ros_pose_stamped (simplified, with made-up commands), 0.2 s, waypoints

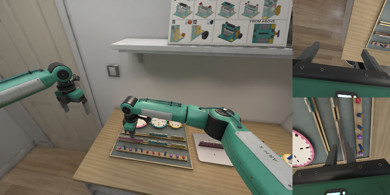R 544 156 85, 0 0 -100, -100 0 0, 20. L 528 440 236, 0 0 -100, 0 -100 0, 110. Base. Camera 143 18 615, 82 13 -55, 15 -99 0
right_pose: {position: {x: 0.5442, y: 0.1563, z: 0.0848}, orientation: {x: 0.708, y: -0.706, z: -0.001, w: 0.002}}
right_gripper: {position: 0.0204}
left_pose: {position: {x: 0.5282, y: 0.4396, z: 0.2358}, orientation: {x: 1.000, y: 0.000, z: -0.001, w: 0.001}}
left_gripper: {position: 0.1100}
base: {forward: 0.0000, left: 0.0000, turn_left: 0.000}

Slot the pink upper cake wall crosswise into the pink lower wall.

right_pose: {position: {x: 0.5446, y: 0.1576, z: 0.0827}, orientation: {x: 0.708, y: -0.706, z: -0.002, w: 0.000}}
left_pose: {position: {x: 0.5283, y: 0.4388, z: 0.2359}, orientation: {x: 1.000, y: 0.000, z: 0.000, w: 0.000}}
base: {forward: 0.0001, left: 0.0001, turn_left: 0.000}
